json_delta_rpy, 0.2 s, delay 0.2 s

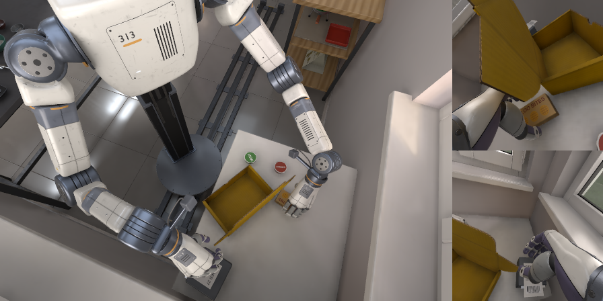R 575 -136 259, -3 35 -94, 100 8 0, 26, tips 15 26 124, 21 67 125, 4 68 125, -13 68 122, -28 70 109. L 599 194 53, 0 0 -100, -37 93 0, 73, tips 15 -3 124, 21 -91 125, 4 -91 125, -12 -92 122, -28 -90 109. Base. Camera 609 -113 923, -33 23 -91, 57 82 0

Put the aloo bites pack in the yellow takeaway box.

{"left": {"position": {"x": 0.1, "y": -0.1, "z": -9.4}, "grip": 0.41, "thumb": {"thumb_x": 0.0, "thumb_y": 0.2, "thumb_z": 0.0}, "index": {"index_x": 0.0, "index_y": 4.9, "index_z": 0.0}, "middle": {"middle_x": 0.0, "middle_y": 6.8, "middle_z": 0.0}, "ring": {"ring_x": 0.0, "ring_y": 8.3, "ring_z": 0.0}, "little": {"little_x": 0.2, "little_y": 7.8, "little_z": 0.2}}}
